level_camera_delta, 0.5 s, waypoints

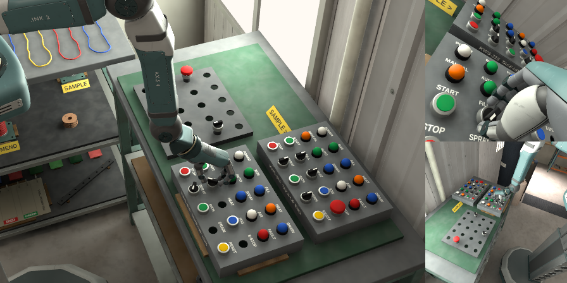R 27 1189 1007, 0 100 0, 100 0 3, 26, tips 15 25 125, 21 65 126, 4 66 126. Camera 1276, 2 72 69, 100 -2 0

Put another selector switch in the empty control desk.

R473438547500488501515t500495500i500510500m500510500
